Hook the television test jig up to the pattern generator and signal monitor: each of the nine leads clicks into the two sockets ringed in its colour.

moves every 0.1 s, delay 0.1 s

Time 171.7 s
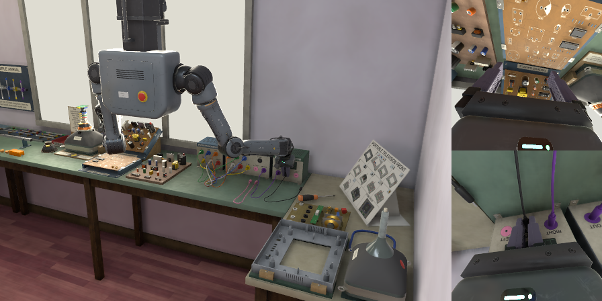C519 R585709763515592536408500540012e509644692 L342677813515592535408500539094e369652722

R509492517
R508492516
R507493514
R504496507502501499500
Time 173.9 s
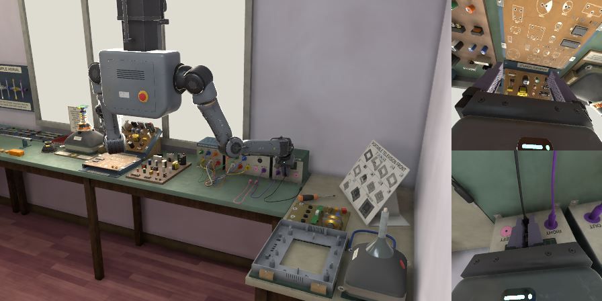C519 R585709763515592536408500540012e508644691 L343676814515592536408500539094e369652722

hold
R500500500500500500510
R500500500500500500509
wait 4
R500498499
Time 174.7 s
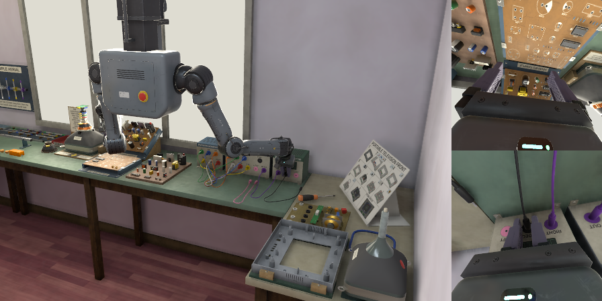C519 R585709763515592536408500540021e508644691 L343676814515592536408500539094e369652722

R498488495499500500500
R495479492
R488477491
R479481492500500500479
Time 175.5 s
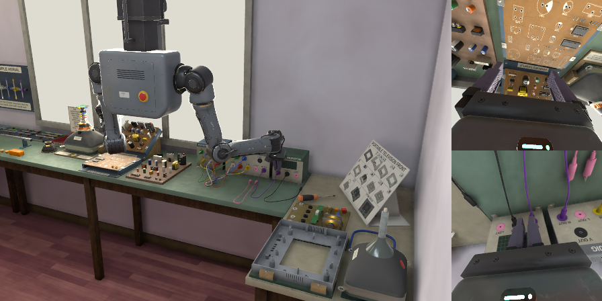C519 R569698758516592536408500540003e492650689 L343676814515592536408500539094e369652722

R452501496
R458500496
R469500497
R480501499
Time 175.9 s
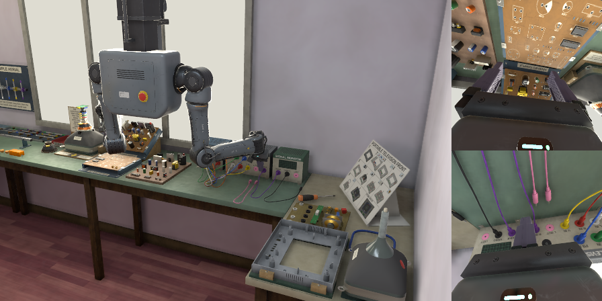C519 R548698755516592536408501539000e475652681 L343676814515592536408500539094e369652722

R491501500
R498500500
hold
hold
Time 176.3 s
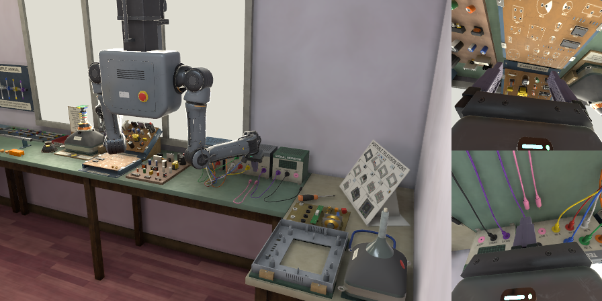C519 R542698755516592536408500539000e471652678 L343676814515592536408500539094e369652722

hold
hold
R500500501
hold
hold
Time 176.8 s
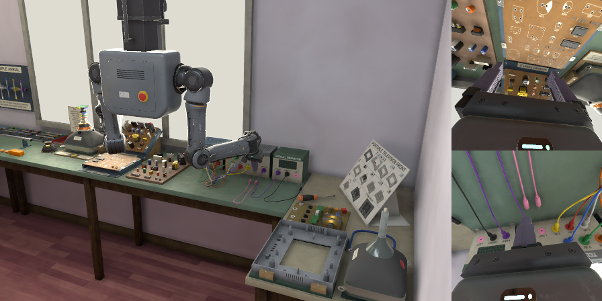C519 R542698755515592536408500539000e471652678 L343676814515592536408500539094e369652722

R500501500500499500521
hold
hold
hold
hold
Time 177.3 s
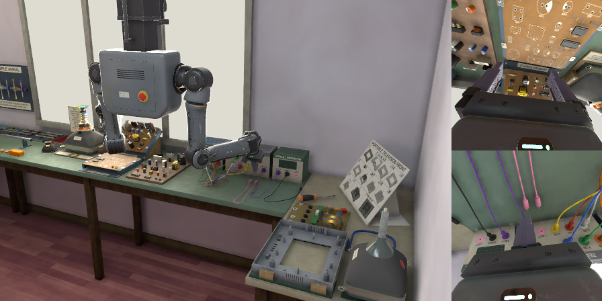C519 R542698755515592536408500538000e471652679 L343676814515592536408500539094e369652722

hold
hold
R498506498
R495515494
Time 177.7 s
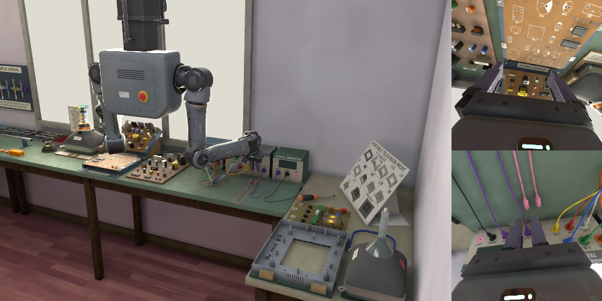C519 R542698755515592536408500538021e471652679 L343676814515592536408500539094e369652722

R494523491
R494527491500499500500
R495527494
R498525497
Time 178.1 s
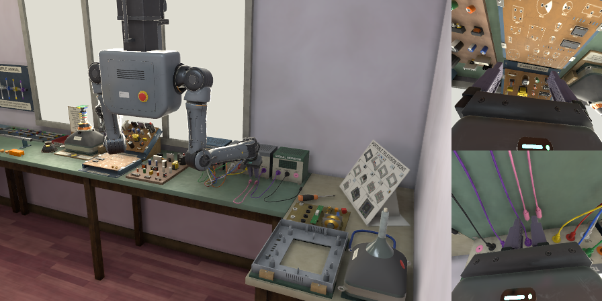C519 R540708752515592536407500538021e473652669 L343676814515592536408500539094e369652722

R501521501
R504516504
R506509509
R507504513
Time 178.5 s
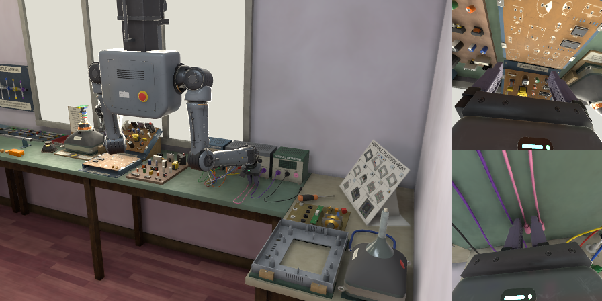C519 R540717752515592536407500537021e477651666 L343676814515592536408500539094e369652722

R507501514
R507499512500500500479
R504500508
R502500504
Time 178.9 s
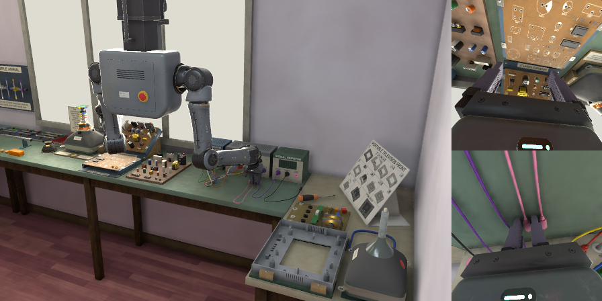C519 R543718758515592536407500537021e481651670 L343676814515592536408500539094e369652722

hold
R500500499
hold
hold
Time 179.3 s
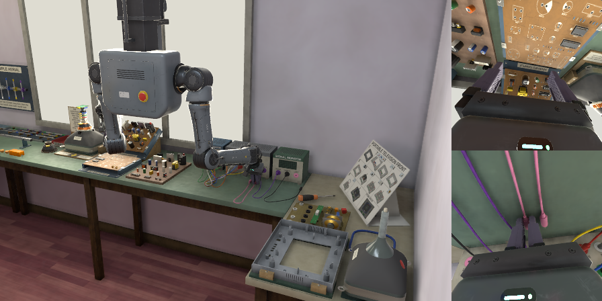C519 R544718758515592536407500537013e482651671 L343676814515592536408500539094e369652722

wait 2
R500488500
R501476500
R506471499
R513472497
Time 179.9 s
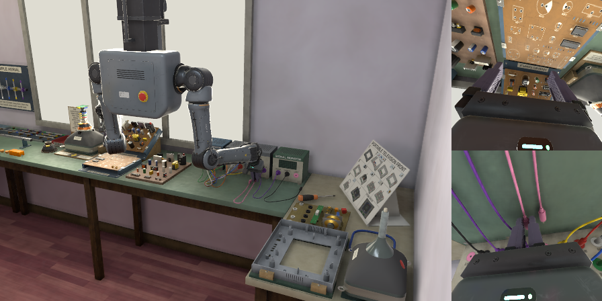C519 R544713758515592536407500537013e480652672 L343676814515592536408500539094e369652722

R528481494500501500500
R542491490
R549497488
R551500488500501500500
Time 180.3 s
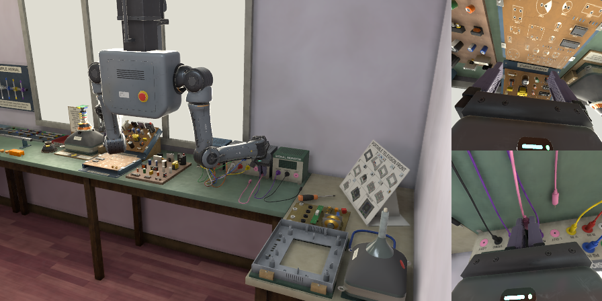C519 R555705756515592536408500538013e483652680 L343676814515592536408500539094e369652722

R551501487
R550500487
R547501489500501500500
R543502492
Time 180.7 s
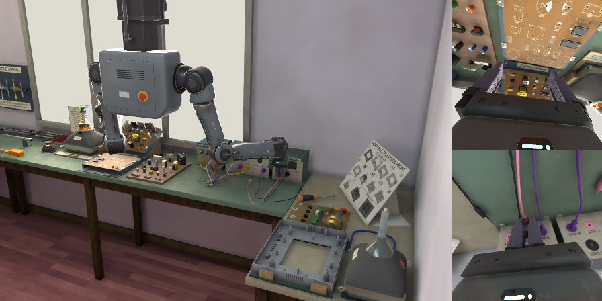C519 R578705751515592536408500539013e500648685 L343676814515592536408500539094e369652722

R531506499
R520509507
R511508510
R506505510
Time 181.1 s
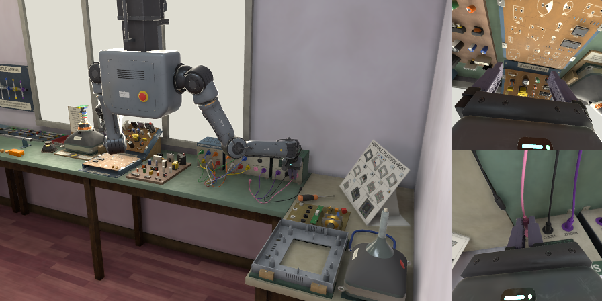C519 R593707750515592536408499540013e513642687 L343676814516592536408500539094e369652722

R504502510
R504500509
R503499508
R503499507
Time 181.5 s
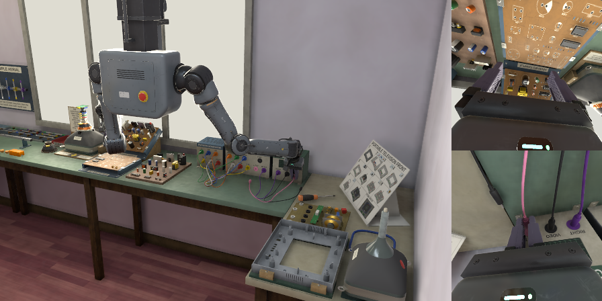C519 R595709755515592536408500540013e516640689 L343676814515592536408500539094e369652722

hold
R501499502501500499500
hold
hold
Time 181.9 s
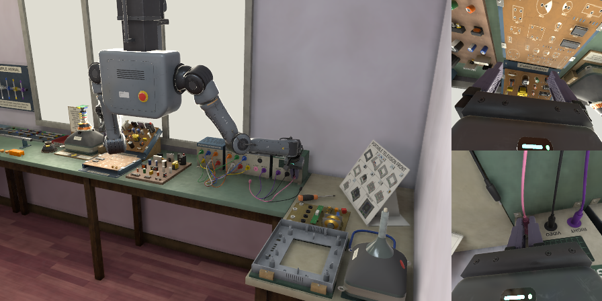C519 R595709756515592536408500540013e517640690 L343676814515592536408500539094e369652722

R503498505
R504497508501500499500
R505496510502500499500
R506495512503500499500
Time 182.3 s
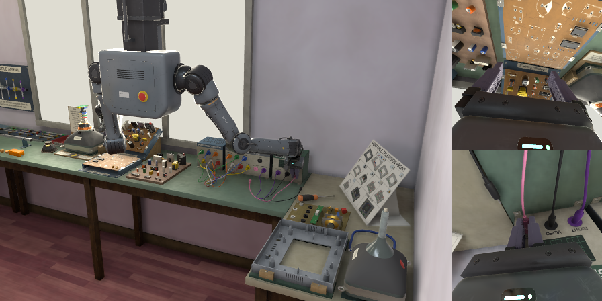C519 R596709757516592536408500540013e517639691 L343676814515592536408500539094e369652722

R507494513503500499500
R507493514504500498500
R508493515
R508492516
